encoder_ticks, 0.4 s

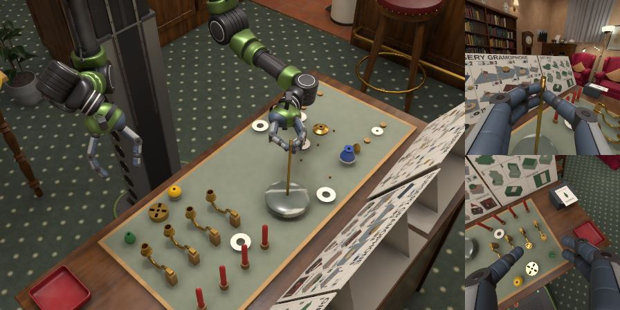R joints 41 -5 136 50 -104 85, 446 -397 306, 53 -23 -82, -40 -92 0, 60, tips 0 -39 145, 12 38 147, -12 38 147. L joints -4 14 71 90 -79 -4, 658 -21 236, 72 -69 -3, -69 -72 0, 0, tips 0 8 144, 12 -10 146, -12 -10 146. Torso joints 786. Base. Camera 1182 -725 1112, -50 48 -72, 72 70 -4
2514,1994,3601,2619,860,3012,60,0,-39,145,12,38,147,-12,38,147,1998,2205,2856,3070,1146,2001,0,0,8,144,12,-10,146,-12,-10,146,786,0,0,2048

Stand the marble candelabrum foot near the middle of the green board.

2515,1993,3601,2619,861,3011,60,0,-39,145,12,38,147,-12,38,147,1997,2214,2815,3075,1146,1970,0,0,7,144,12,-10,147,-12,-9,147,786,0,0,2048
